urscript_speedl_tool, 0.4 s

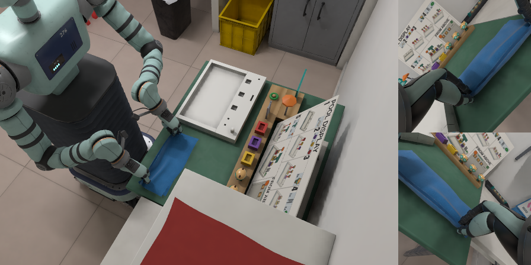R -260 1033 434, 1 100 0, 85 -1 -52, 1, tips 11 33 105, 18 45 106, 4 47 106. L -163 1033 609, 1 100 0, -86 1 52, 0, tips 12 -29 106, 17 -41 105, 3 -43 106. Base. Camera 1056, -6 86 51, 100 6 0

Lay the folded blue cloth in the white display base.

speedl(in_tool([0.000, 0.017, -0.070, 0.00, 0.00, 0.00]), a=5) # right
rq_move(255) # right
set_thumb([0.000, 0.000, 0.000]) # right
set_index([0.000, 0.000, 0.000]) # right
set_middle([0.000, 0.000, 0.000]) # right
speedl(in_tool([0.000, -0.017, -0.070, 0.00, 0.00, 0.00]), a=5) # left
rq_move(255) # left
set_thumb([0.000, 0.000, 0.000]) # left
set_index([0.000, 0.000, 0.000]) # left
set_middle([0.000, 0.000, 0.000]) # left
set_base([0.000, 0.000, 0.000])
